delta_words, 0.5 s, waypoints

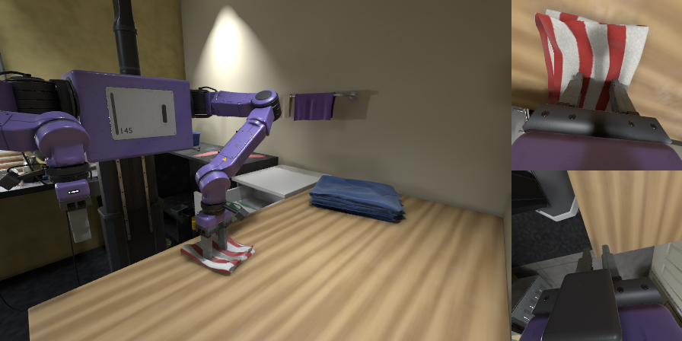R -378 263 451, 0 100 0, 66 0 -75, 22. L -114 395 585, -1 100 0, -59 0 -81, 50. Base. Camera 1230, 0 26 97, 100 -1 0

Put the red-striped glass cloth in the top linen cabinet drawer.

R right 0 L right 43 down 3 away 34 ccw 11 open 1 B500500500
